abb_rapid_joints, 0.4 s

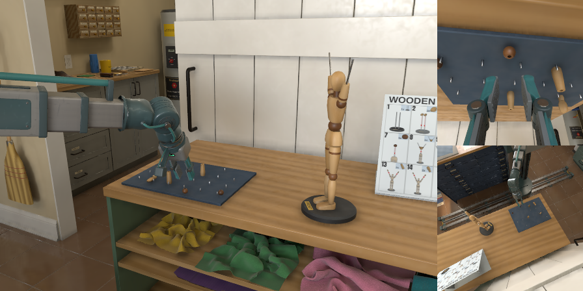R joints 35 81 60 60 24 -61 -53, 632 -312 68, 50 9 -86, -17 99 0, 26. Torso joints 703. Base. Camera -230 -880 474, 84 45 -30, 46 -89 -2
MoveAbsJ [35.3,81.3,60.3,60.5,23.9,-61.2,-52.9], vmax, fine, tool0;
g_MoveTo 26.0;
Set_torso [703.0];
Set_base [0.0,0.0,0.0];

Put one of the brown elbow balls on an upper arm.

MoveAbsJ [35.3,78.6,62.7,62.9,24.6,-58.8,-54.2], vmax, fine, tool0;
Set_base [0.0,-0.1,0.0];
